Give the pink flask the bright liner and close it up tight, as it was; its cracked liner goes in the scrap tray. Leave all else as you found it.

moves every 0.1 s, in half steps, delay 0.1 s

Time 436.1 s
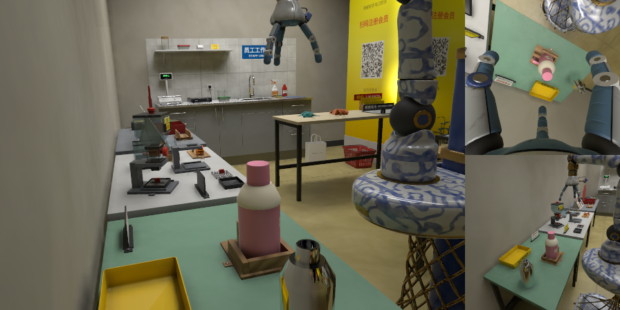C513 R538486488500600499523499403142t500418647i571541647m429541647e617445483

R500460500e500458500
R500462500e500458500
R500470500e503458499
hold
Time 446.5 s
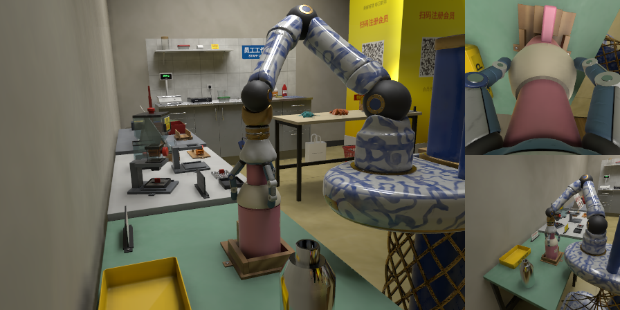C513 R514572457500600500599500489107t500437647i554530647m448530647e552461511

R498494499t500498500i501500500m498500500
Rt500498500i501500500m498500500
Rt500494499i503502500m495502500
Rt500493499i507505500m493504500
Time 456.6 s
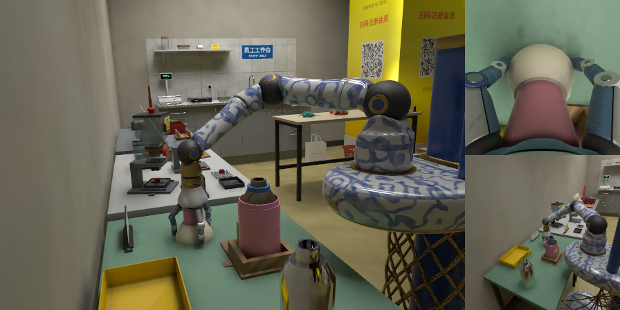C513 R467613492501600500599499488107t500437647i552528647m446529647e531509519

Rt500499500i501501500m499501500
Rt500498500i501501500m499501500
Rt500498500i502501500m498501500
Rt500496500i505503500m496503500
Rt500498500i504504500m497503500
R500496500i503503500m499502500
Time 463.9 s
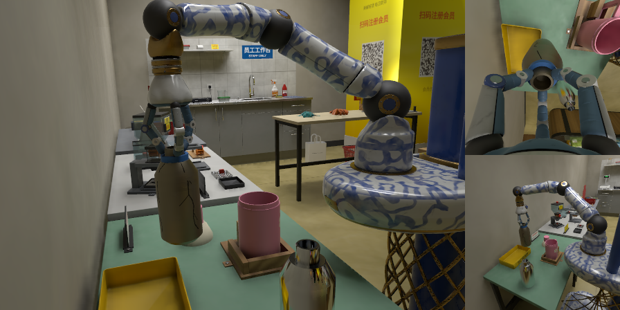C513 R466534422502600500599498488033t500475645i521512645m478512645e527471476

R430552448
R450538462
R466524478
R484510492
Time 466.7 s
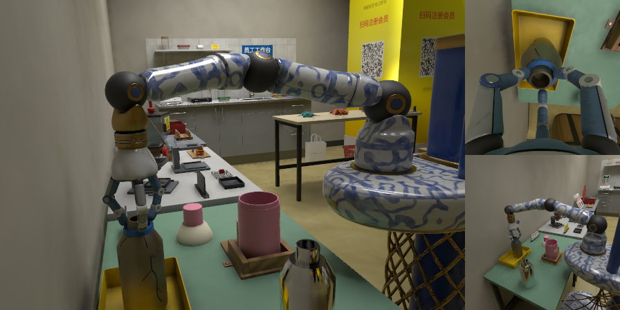C513 R451566409500600500599500488044t500469646i525514646m474515646e516496457

R513452496t500497501i503502501m497501501
R528446490t500499501m498501501
R549458480t500501501
R570480473
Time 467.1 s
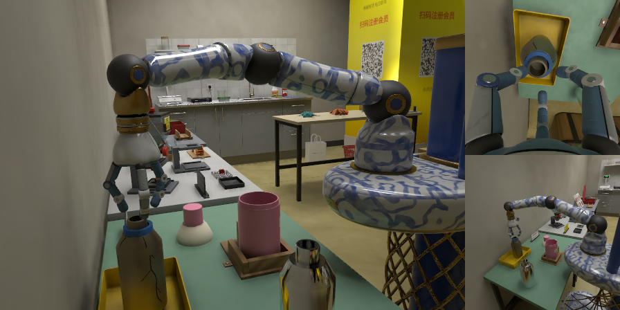C513 R454557408500600500599500488052t500465646i529517647m471517646e517490458

R586494468
R595500464
R599502461e519464516
R602502461
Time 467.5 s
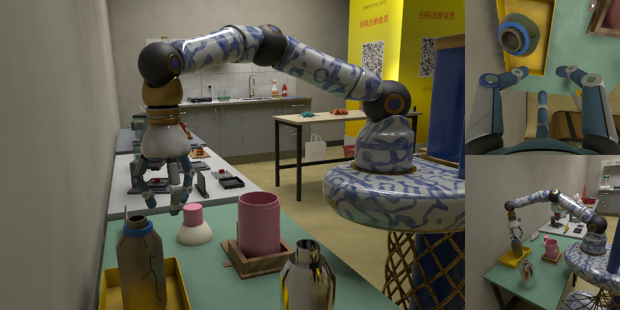C513 R471554401499600501599501488051t500466647i529517647m471517647e521479463

R599502461499498497500
R600502460
R600502460
R599502461498500499500
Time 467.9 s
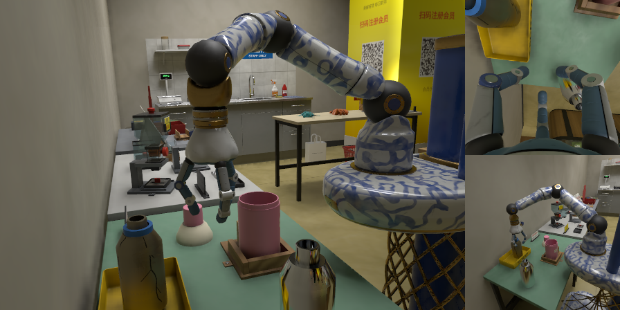C513 R492555392499600501599501489051t500466647i529517647m471517647e526472463

R599502461e515480483
R598500463
R593502465499500497500
R584502465
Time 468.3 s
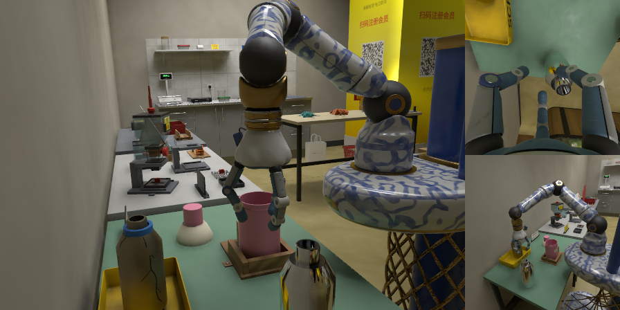C513 R513555384499600500599501489051t500466647i529517647m471517647e530466459

R563500474
R540500485
R516500495
R505500498
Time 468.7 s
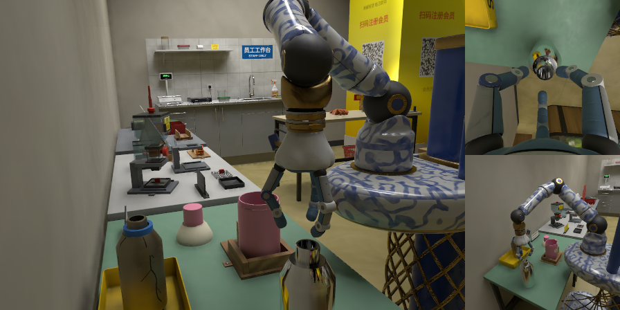C513 R527556378500600500599500489051t500466647i529517647m471517647e533464454

hold
hold
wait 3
R500512500
R501526498
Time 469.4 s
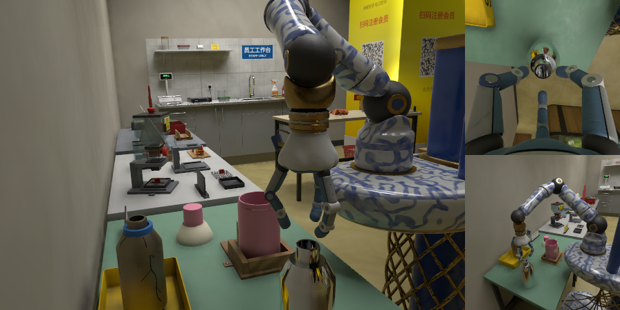C513 R528556378500600500599500489051t500466647i529517647m471517647e533464454

R502538496
R501544498t500504500i497498500m502499500
R500540500t500509500i492496500m507496500
R500530500t500504500i498499500m503499500
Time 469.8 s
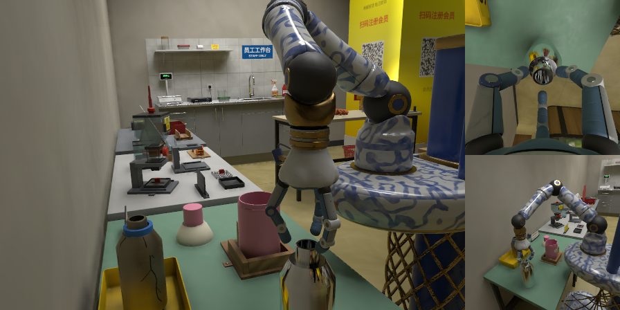C513 R528563378500600500599500489050t500467647i528516647m471517647e531467452

R502516501t500506498i493496498m507496498
Rt500503500i498498500m502499500
Rt500505500i496498500m504498500
Rt500501500m501499500
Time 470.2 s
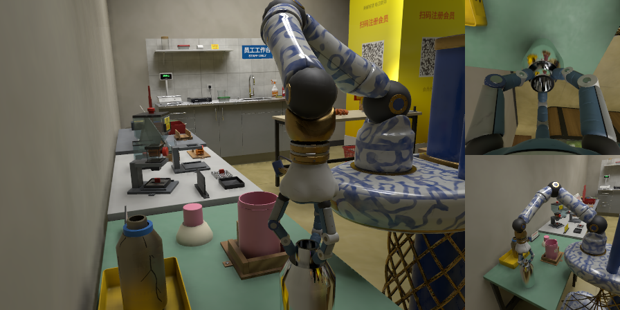C513 R528568378500600500599500489037t500474646i523513646m477513646e530468450

Rt500507497i490494496m509494496
R500500500t500512494i484490491m516491492
R500498500t500515493i482489490m518490491
R500484500t500509496i488493494m512494495
R498466504i489493495e503490515
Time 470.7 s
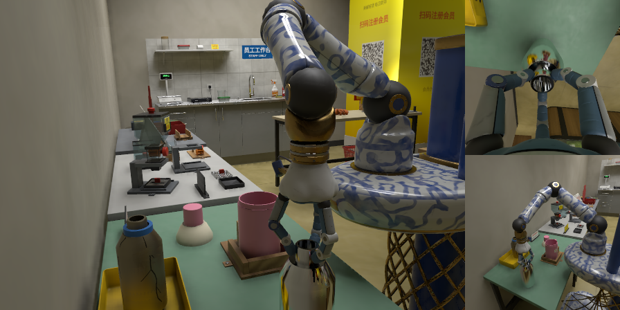C513 R528568378500600500599500489033t500476646i521512646m478512646e530468450

R495438518t500510496i487492494m513493494
R492416537i488492494m512493495
R489414560t500512495i486491493m514492494
R487422577t500513495i484490492m516491493
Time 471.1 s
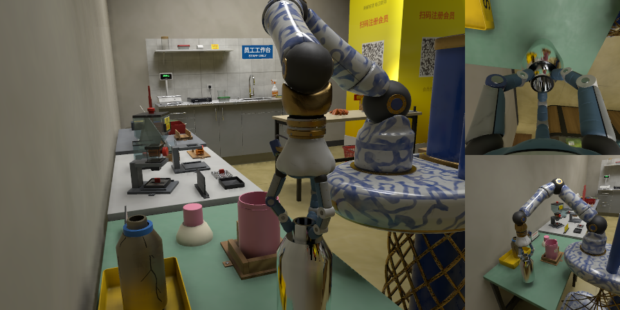C513 R527556381500600500599500489033t500475646i521512646m478512646e533463457

R484426587t500514494i483490491m517491492e539462586
R483426588
R483428588503500499500
R483428588
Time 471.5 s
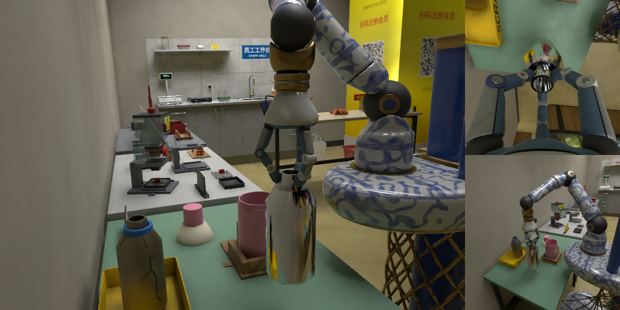C513 R524540399500600499599500489033t500475646i521512646m479512646e542454475

R483428588
R482430590e544494572
R482440595
R481454601
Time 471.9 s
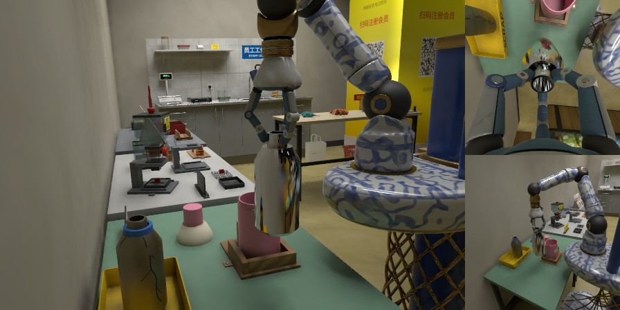C513 R520525417500600499599500489033t500476646i521512646m479512646e553450492

R480470607
R478484611
R479494609
R482498599
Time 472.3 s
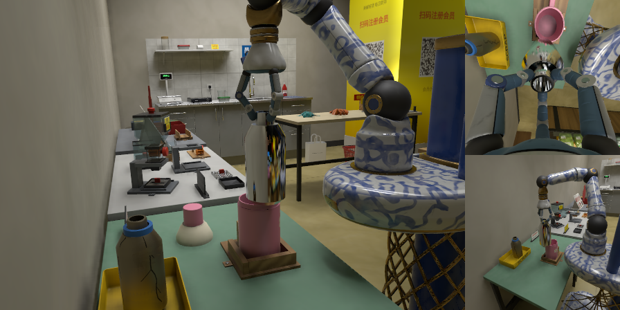C513 R516518443500600499599500489033t500476646i521512646m479512646e563455512

R486498574
R490498549
R495500522
R498498508
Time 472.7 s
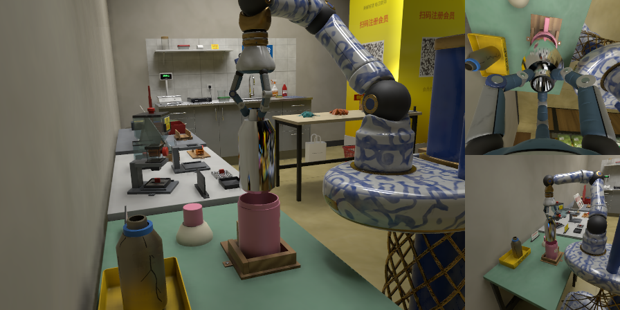C513 R513518456500600499599500489033t500476646i521512646m479512646e567458518

hold
hold
hold
hold
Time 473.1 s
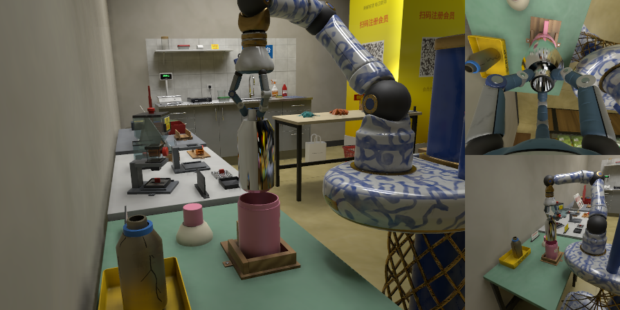C513 R513518457500600500599500489033t500476646i521512646m479512646e567458518

hold
R503512499
R505526498
R504534500
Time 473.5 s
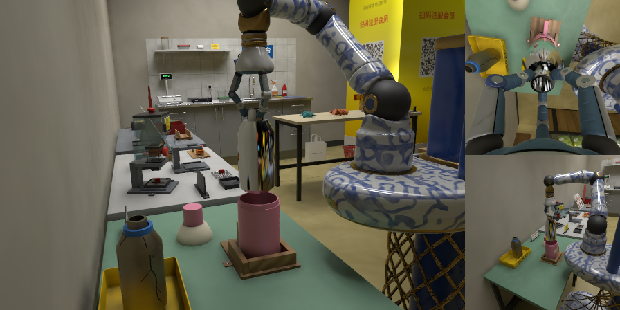C513 R513519457500600500599500489033t500476646i521512646m479512646e567458519

R502540501
R500550500
R500560500
R502574501
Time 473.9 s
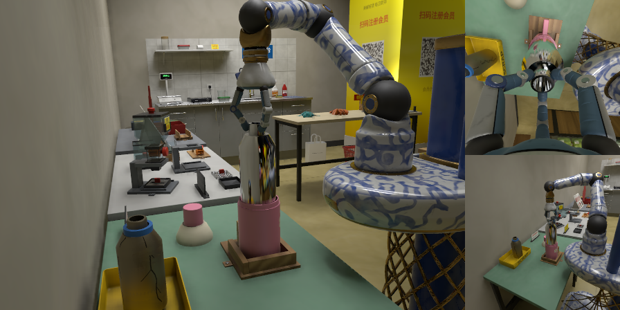C513 R514528457500600500599500489033t500476646i521512646m479512646e565460520

R503588499
R503596499
R501594498
R502574501
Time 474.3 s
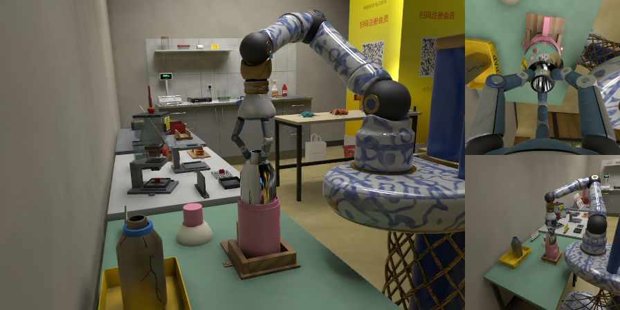C513 R514548457500600500599500489033t500476646i521512646m479512646e560464521

R502554501
R503536499
R501524498t500510496i487492494m513492494
R500510500t500503499i496497499m504497499
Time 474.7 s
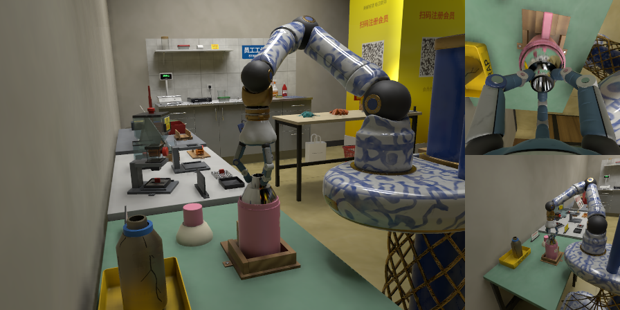C513 R514561457500600500599500489033t500476646i521512646m479512646e555467520

Rt500499500i501500500m500501500
R500498500t500499500i501501500m499501500
Rt500499500i501501500m499501500
Rt500498500i501501500m498501500
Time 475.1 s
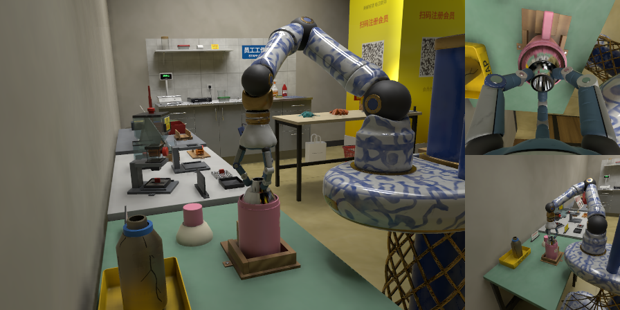C513 R514563457500600500599500488037t500474646i523513647m477513646e554468520

Rt500496500i504502500m496502500
Rt500496500i504503499m496502500
Rt500497500i504503499
R500498500t500498500i502501500m498501500
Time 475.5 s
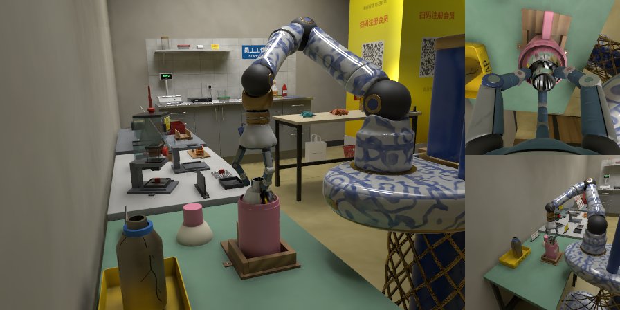C513 R514563457500600500599500488044t500470646i527515646m474515646e554468520

R500488500t500493500i505503500m494503500e503504506
R500474500t500489500i508505500m490505500e511498506
R493456496i507504500
R483442489m495503500
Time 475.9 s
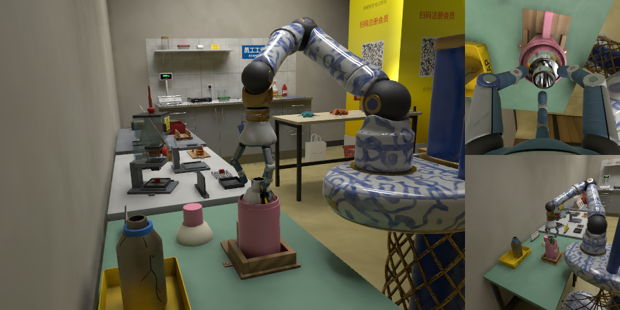C513 R514560457500600500599500489058t500462646i532519646m468518646e555468521

R466454475
R446474461
R431492446
R423500440
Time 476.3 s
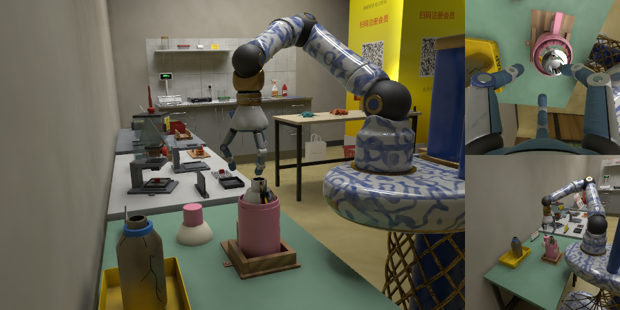C513 R507551452500600500599500489068t500458646i536521646m464521646e552466516

R418504437e426530443
R416506436e428536440
R416506436e435536435
R416506436e442534429
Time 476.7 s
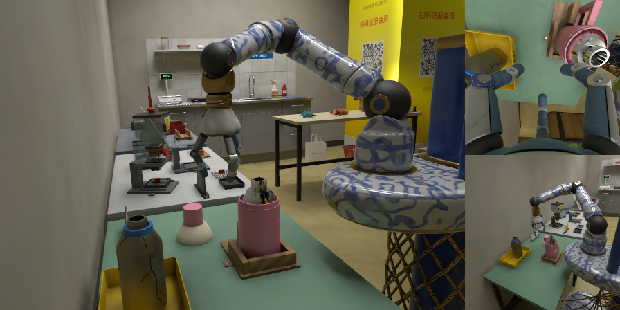C513 R490551439501600500599499489068t500458646i536521646m464521646e536472503

R416506436e446538427
R415508438e449542421
R415508438e455544413
R416508436e461546405
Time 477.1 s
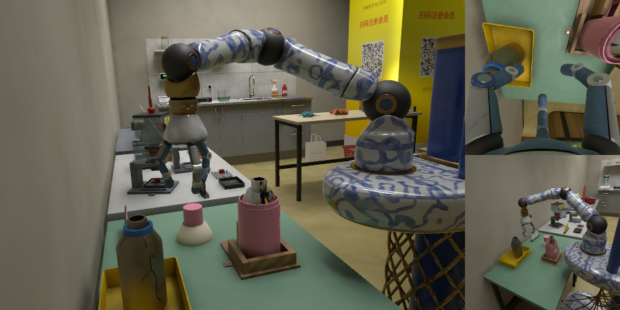C513 R472553425502600500599499489068t500458646i536521646m464521646e524480487

R420506438e469548400
R426506443e477550398
R443506459
R464504474
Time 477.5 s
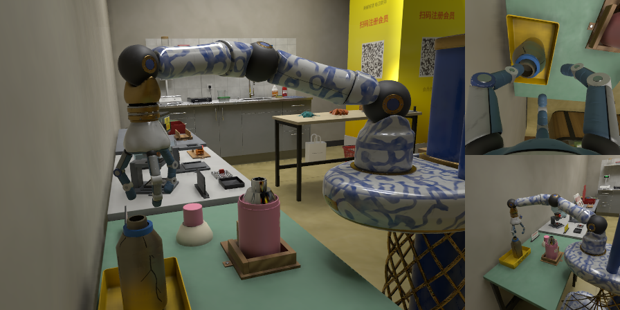C513 R455554413502600500599498489068t500458646i536521646m464521646e517491465

R481502488
hold
hold
hold
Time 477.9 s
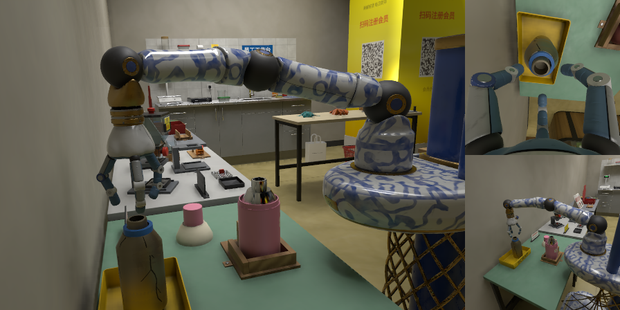C513 R451555409501600500599499489068t500458646i536521646m464521646e516495457

hold
hold
hold
R496512503
R495530504
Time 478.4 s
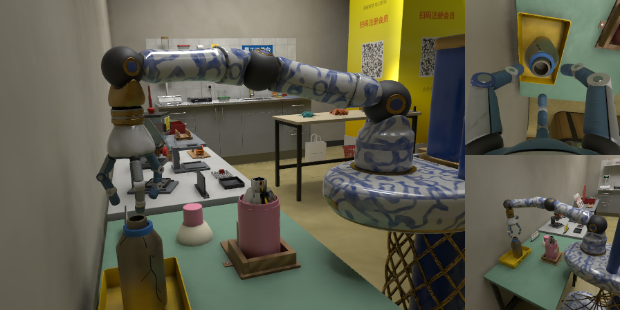C513 R450555409500600500599500489068t500458646i536521646m464521646e516495457

R495546504
R498552504t500502500i498499500m502499500
R499548502t500508500i493496500m507496500
R500538500t500512500i490494500m510494500
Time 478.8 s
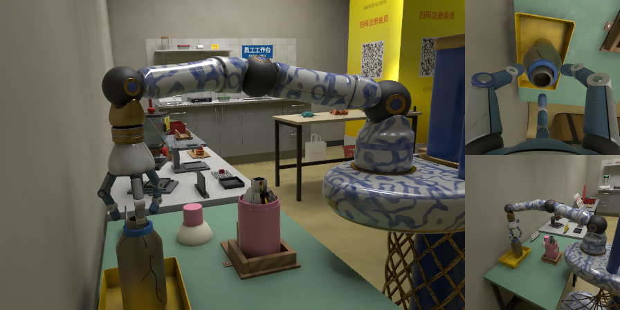C513 R449565410500600500599500488066t500459646i535520646m464520646e515498458

R500520500t500512500i490494500m510494500
R500506500t500502499i497498499m503498499
Rt500505498i492495497m508496497
Rt500509496i487492495m513493495
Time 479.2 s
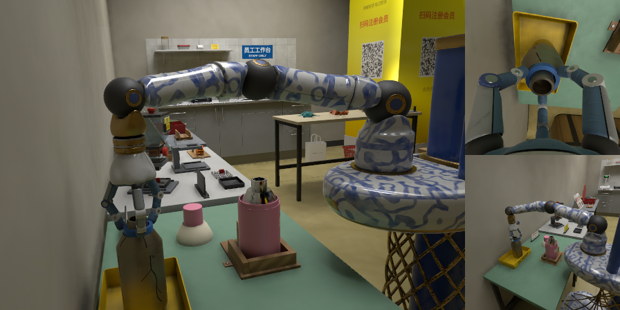C513 R450568410500600500599500489054t500465647i530518646m470517647e514500458

Rt500510497
hold
R500500500
R500488500
R500470500
R502448501
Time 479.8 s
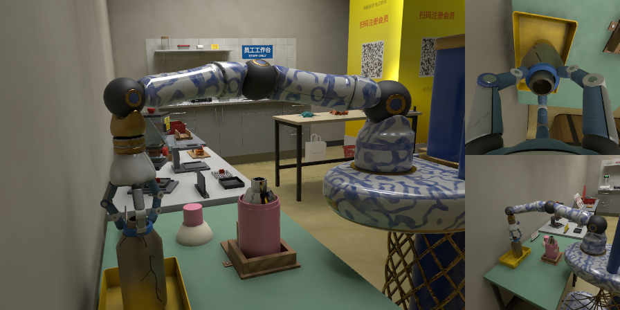C513 R449568410500600500599500489052t500466646i530517646m471517646e515500458

R508438506
R525450517e508464540
R544468532e510460573
R564484549e517452597
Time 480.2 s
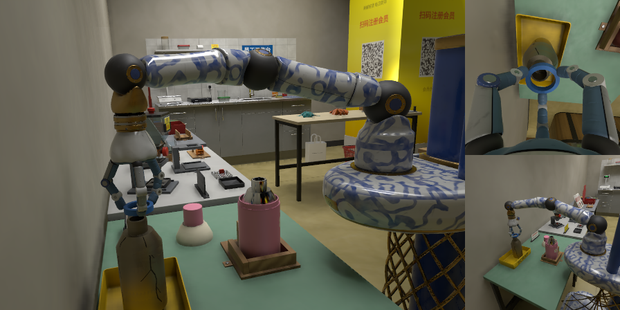C513 R452557411500600500599500489052t500466646i530517646m471517646e516493462

R580494559e528450607
R587500566
R589500567
R591500568
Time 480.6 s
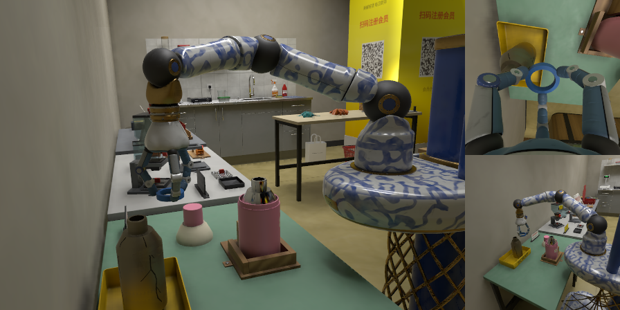C513 R467555423499600500599501489052t500466646i530517646m471517646e522483483

R592500566e553464584
R591500568
R589500567
R589500567
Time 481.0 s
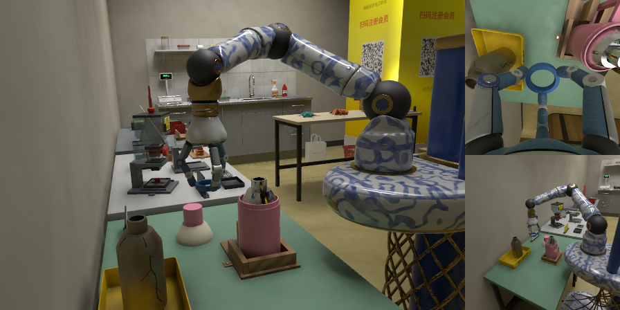C513 R486555437499600500599501489052t500466646i530517646m471517646e533474501

R588500564e571476564
R587500563
R578500559
R558500544
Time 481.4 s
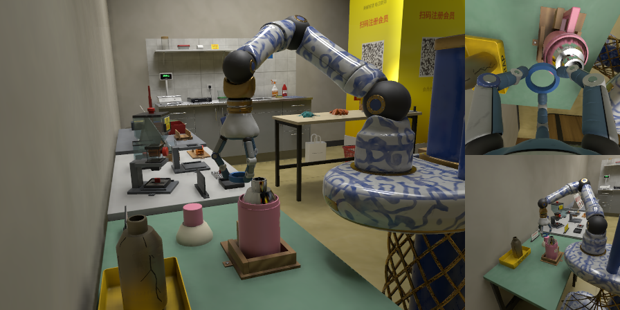C513 R505555451499600500599501489052t500466646i530517646m471517646e549467514

R536500526
R517500511
hold
R502500501499500497500
